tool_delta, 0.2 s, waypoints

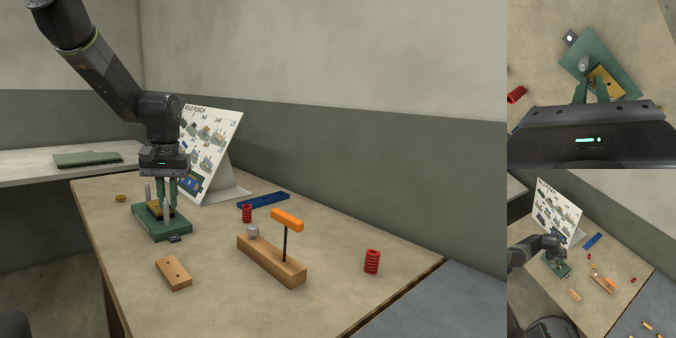R -204 282 664, 0 100 0, -100 0 4, 18. Base. Camera 342, 1 28 96, 100 -2 0

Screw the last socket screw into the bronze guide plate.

R499500500500500475500 B500500500
